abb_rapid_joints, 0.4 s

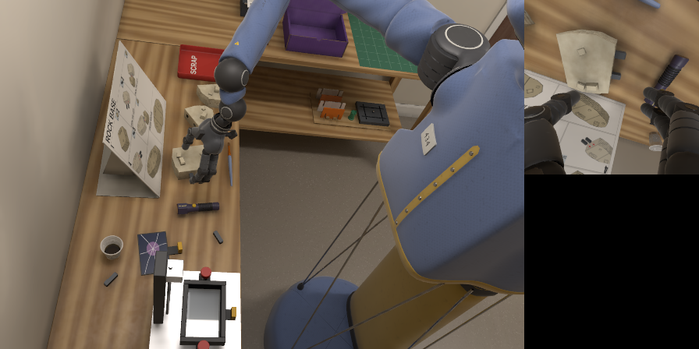R joints 83 61 -112 123 -54 -35 36, 643 -325 103, 36 2 -93, -29 95 -9, 106, tips 0 -65 177, 15 63 178, -15 63 178. Torso joints 849. Base. Camera 722 578 1290, -20 -58 -79, -98 9 18
MoveAbsJ [83.0,60.6,-111.9,123.3,-53.9,-35.0,35.8], vmax, fine, tool0;
g_MoveTo 106.1;
Set_thumb [0.0,-65.4,176.7];
Set_index [15.2,63.0,178.3];
Set_middle [-15.2,63.4,178.2];
Set_torso [849.3];
Set_base [0.0,0.0,0.0];

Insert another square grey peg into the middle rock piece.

MoveAbsJ [86.4,49.2,-110.7,121.0,-62.2,-35.2,33.4], vmax, fine, tool0;
g_MoveTo 79.1;
Set_thumb [0.0,-55.0,176.7];
Set_index [15.2,44.2,178.3];
Set_middle [-15.2,43.9,178.2];
Set_torso [850.2];
